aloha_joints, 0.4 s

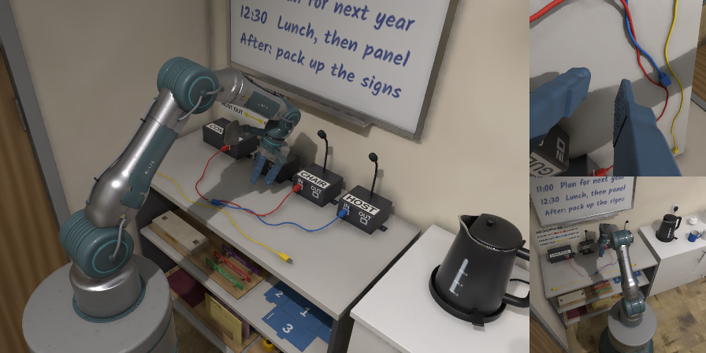R joints 3 37 88 14 69 -65, 587 24 848, -21 23 -95, -79 54 30, 32. Torso joints 40. Base. Camera -264 -744 1663, 62 53 -57, 67 -74 3
[0.055, 0.646, 1.530, 0.237, 1.202, -1.127, 0.36, 0.040, 0.000, 0.000, 0.000]

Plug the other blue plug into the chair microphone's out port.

[-0.049, 0.598, 1.626, 0.150, 1.214, -1.520, 0.36, 0.040, 0.000, 0.000, 0.000]
